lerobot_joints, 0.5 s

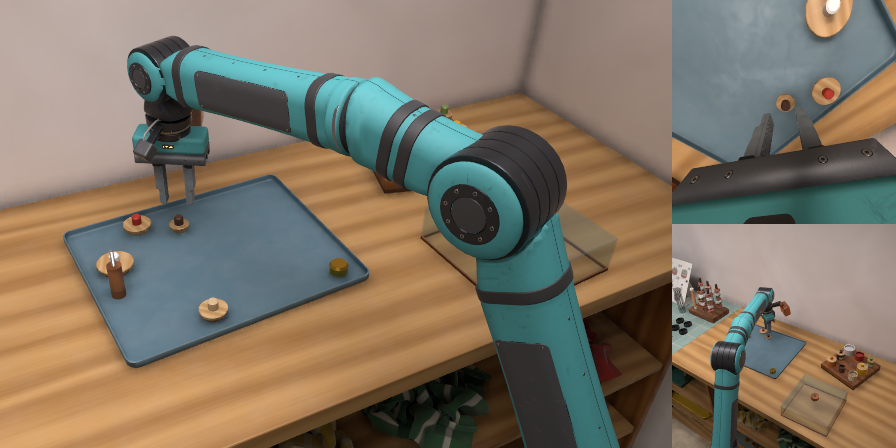R joints -43 22 76 0 82 52, 656 559 76, 0 0 -100, 15 99 0, 32. Base. Camera -353 460 748, 80 -13 -59, -13 -99 4
{"j1.pos": -43.3, "j2.pos": 21.9, "j3.pos": 76.0, "j4.pos": -0.2, "j5.pos": 81.9, "j6.pos": 52.1, "grip.pos": 29, "forward.pos": 0.0, "left.pos": 0.0, "turn_left.pos": 0.0}

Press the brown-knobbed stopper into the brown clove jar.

{"j1.pos": -43.3, "j2.pos": 22.6, "j3.pos": 79.7, "j4.pos": -0.2, "j5.pos": 77.6, "j6.pos": 52.1, "grip.pos": 29, "forward.pos": -0.1, "left.pos": -0.1, "turn_left.pos": 0.0}
